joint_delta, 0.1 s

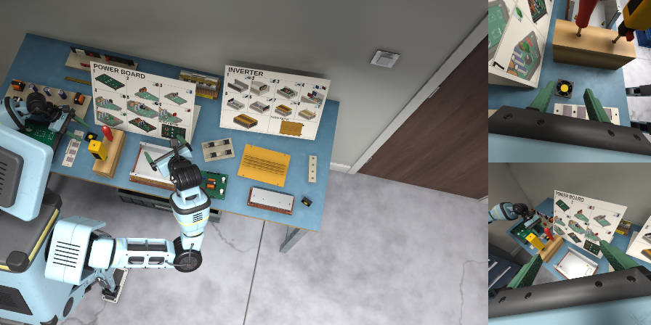R joints 42 66 28 113 -76 91 -16, 428 -413 378, 58 57 -57, 71 -71 1, 110. L joints 84 23 -71 79 -85 64 -52, 532 -4 67, -8 -66 -75, -99 11 1, 56. Torso joints 447. Base. Camera -67 -705 1738, 35 1 -94, 20 -98 6

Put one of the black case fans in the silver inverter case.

R500500500501500500501500 L499492502489503499484500
